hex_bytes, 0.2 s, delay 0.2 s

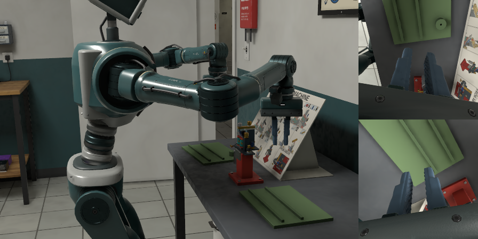R 276 340 1225, 0 100 -1, -99 0 14, 18. L 137 325 1655, 0 100 -1, 100 0 -5, 19. Base. Camera 1379, -1 22 98, 100 3 0

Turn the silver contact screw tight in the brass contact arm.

800800800800800800D598457EE80F7FB7FB766D61800800800
